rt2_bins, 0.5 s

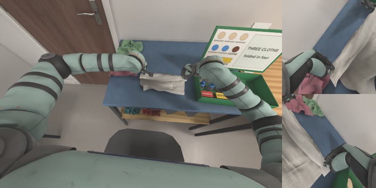R 514 -206 884, 1 0 -100, 99 16 1, 0, tips 14 36 103, 18 47 105, 3 47 104. L 518 37 884, 1 0 -100, -98 19 -1, 0, tips 12 -45 99, 18 -38 102, 3 -46 104. Base. Head 6 54. Camera 133 6 1341, 46 6 -88, 10 -99 -1

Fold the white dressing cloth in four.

0 120 128 118 128 128 128 255 128 128 128 128 128 128 128 128 128 121 128 118 128 128 128 255 128 128 128 128 128 128 128 128 128 128 128 128 128 128
